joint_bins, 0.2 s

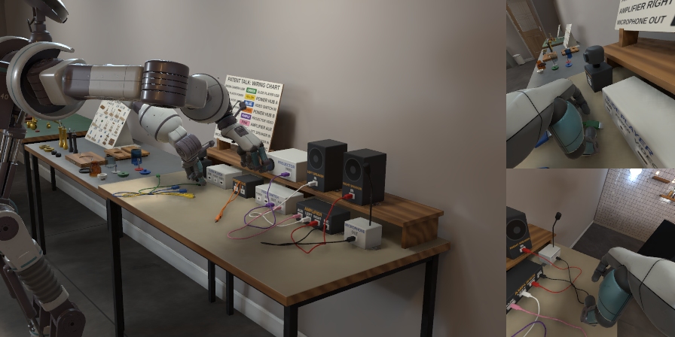R joints 128 77 -126 122 -129 94 -36, 579 -513 1036, 25 0 -97, -1 -100 0, 20, tips 24 30 133, 25 86 135, 9 54 93. L joints 97 24 -118 88 -131 88 -10, 760 146 809, 36 -3 -93, -11 -99 -1, 18, tips 23 -31 134, 26 -83 135, 9 -55 93. Torso joints 523. Base. Camera -581 -2102 1571, 57 78 -26, 81 -59 0

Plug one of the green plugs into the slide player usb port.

128 128 128 128 128 128 128 43 128 128 128 128 128 128 128 128 128 134 138 118 144 106 107 110 36 129 126 127 128 128 128 128 128 128 128 128 128 128
